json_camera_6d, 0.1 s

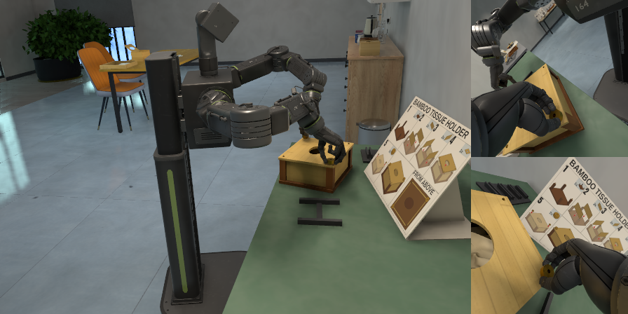R 295 9 1238, 5 92 38, 99 -1 -12, 17, tips 11 25 104, 20 54 105, 4 55 105, -8 35 47, -18 35 43. L 258 -90 1465, 7 92 38, 36 -38 85, 13, tips 14 -26 104, 19 -50 101, 5 -54 105, -9 -34 52, -18 -33 47. Base. Camera 592, -6 -93 -37
{"right": {"position": [0.295, 0.009, 1.238], "rotation": [0.106, -0.381, 0.919, 0.993, -0.009, -0.118], "gripper": 0.017, "thumb": [0.011, 0.025, 0.104], "index": [0.020, 0.054, 0.105], "middle": [0.004, 0.055, 0.105], "ring": [-0.008, 0.035, 0.047], "little": [-0.018, 0.035, 0.043]}, "left": {"position": [0.258, -0.090, 1.465], "rotation": [-0.931, -0.080, 0.357, 0.360, -0.380, 0.852], "gripper": 0.013, "thumb": [0.014, -0.026, 0.104], "index": [0.019, -0.050, 0.101], "middle": [0.005, -0.054, 0.105], "ring": [-0.009, -0.034, 0.052], "little": [-0.018, -0.033, 0.047]}, "base": [0.000, 0.000, 0.000]}

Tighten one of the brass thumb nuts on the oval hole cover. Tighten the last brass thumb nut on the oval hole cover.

{"right": {"position": [0.297, 0.010, 1.238], "rotation": [0.367, -0.368, 0.854, 0.928, 0.083, -0.363], "gripper": 0.018, "thumb": [0.012, 0.024, 0.104], "index": [0.021, 0.055, 0.105], "middle": [0.004, 0.056, 0.105], "ring": [-0.008, 0.034, 0.047], "little": [-0.018, 0.034, 0.044]}, "left": {"position": [0.260, -0.081, 1.469], "rotation": [-0.800, -0.178, 0.573, 0.596, -0.333, 0.730], "gripper": 0.016, "thumb": [0.014, -0.024, 0.105], "index": [0.019, -0.050, 0.100], "middle": [0.005, -0.055, 0.105], "ring": [-0.009, -0.033, 0.052], "little": [-0.017, -0.033, 0.047]}, "base": [0.000, 0.000, 0.000]}
